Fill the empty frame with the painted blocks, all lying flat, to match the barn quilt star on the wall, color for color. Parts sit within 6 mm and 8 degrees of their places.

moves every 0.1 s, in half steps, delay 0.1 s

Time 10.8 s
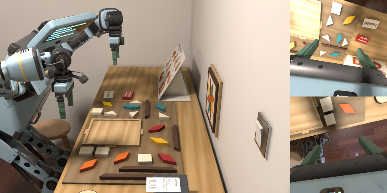C523 R425642542499600500498500400110e351601525 L463624660500600500503500600110e431591727

hold
B500499500
B501495500
B501490501
B501486502
B502482502
B503477502
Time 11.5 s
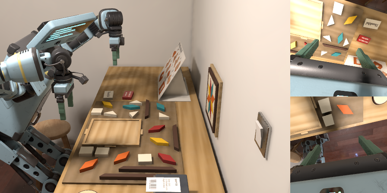C523 R426642538499600500498500400110e352601519 L463624656500600500502500600110e431591722

B503473502
B503471502
B504468503
B504465503
B504464503
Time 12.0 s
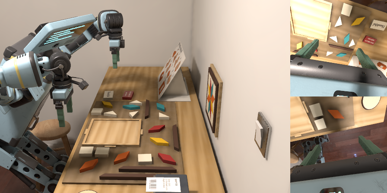C523 R428642523499600500499500400110e355601503 L465624641501600500501500600110e433591706

B505463503
B505462504
B504463504
B504464503
B504465503
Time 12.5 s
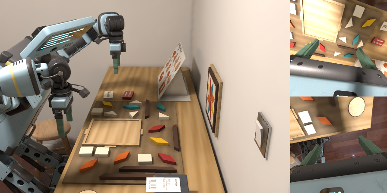C523 R432642504499600500501500400110e359601483 L467624622500600500500500600110e434591687

B504467503
B504470503
B503473502
B502476502
B502481502
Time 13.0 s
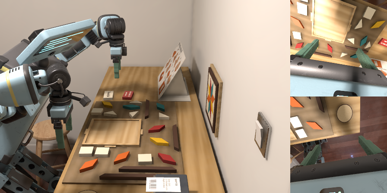C523 R435642488499600500502500400110e362601467 L469624607500600500499500600110e435591672

B502485502
B502489501
B501494500
hold
hold
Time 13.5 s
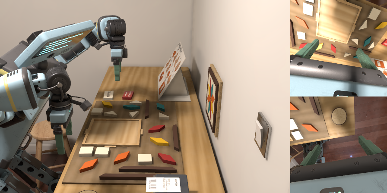C523 R437642482499600500502500400110e364601462 L470624601500600500499500600110e436591667

hold
hold
hold
hold
hold
